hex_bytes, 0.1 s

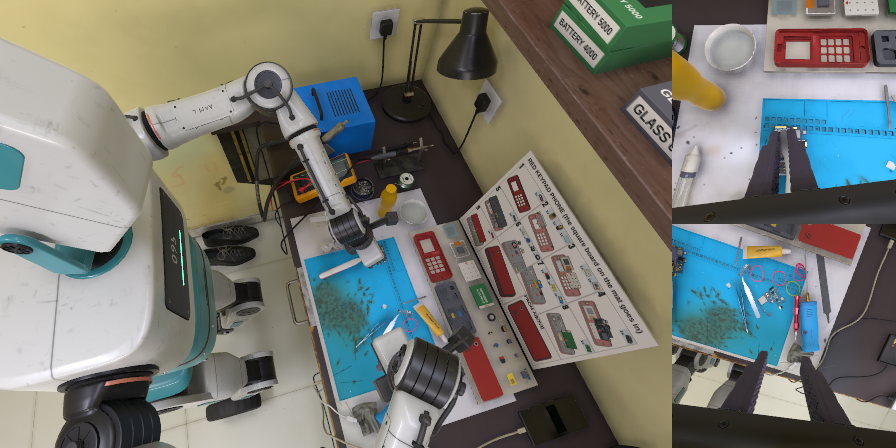R 110 688 29, 0 100 0, 42 0 -91, 45. L 126 873 357, 36 92 17, 43 0 -90, 11. Base. Camera 898, 1 89 45, 100 -2 0

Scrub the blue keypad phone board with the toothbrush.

800800800800800800A4F7D47F17EE800800800FFF800800800
